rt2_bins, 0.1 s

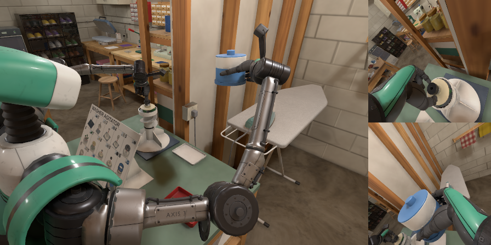R 624 -152 523, 8 93 -37, 100 -9 -1, 91, tips 15 -11 123, 20 95 126, 3 95 126, -13 93 122, -28 94 107. L 586 328 271, 1 -1 -100, -57 -82 0, 22, tips 14 -21 124, 15 -73 125, 6 -43 73, -10 -40 63, -21 -39 57. Base. Camera -12 -542 738, 61 61 -50, 71 -71 0

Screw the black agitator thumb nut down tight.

0 128 128 128 128 128 128 53 128 128 128 128 128 128 128 128 128 128 128 128 128 128 128 129 127 128 128 127 152 211 128 128 128 128 128 128 128 128 128 128 128 128 128 128 128 128 128 128
